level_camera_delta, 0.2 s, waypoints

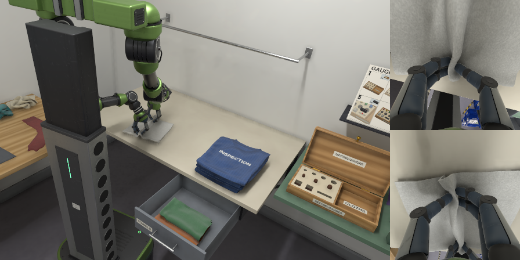R -193 1031 1724, 0 100 1, 93 0 -36, 4, tips 0 -13 144, 12 8 146, -12 8 146. L -252 1031 1554, 0 100 -1, 95 -1 -32, 6, tips 0 8 143, 12 -15 145, -12 -17 145. Base. Camera 1854, 4 53 84, 100 -8 0

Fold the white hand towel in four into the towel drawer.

R500493500500500500496t500517492i500487494m500487494 L499495499500500500494t500487493i500512496m500509497
